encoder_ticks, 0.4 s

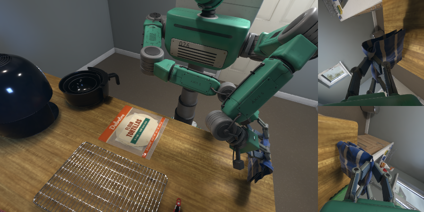R joints 85 -19 86 72 -117 -30 110, 420 381 154, 18 84 -52, -1 53 85, 5. L joints 123 8 23 89 -71 -93 -123, 515 382 154, -21 83 -52, 0 -53 -85, 4. Torso joints 387. Base. Camera 931 148 634, -67 -27 -69, -43 90 6
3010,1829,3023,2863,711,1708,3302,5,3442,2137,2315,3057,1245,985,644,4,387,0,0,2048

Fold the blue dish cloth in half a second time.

3010,1829,3023,2863,711,1709,3302,0,3442,2136,2314,3057,1244,984,644,0,387,0,0,2048
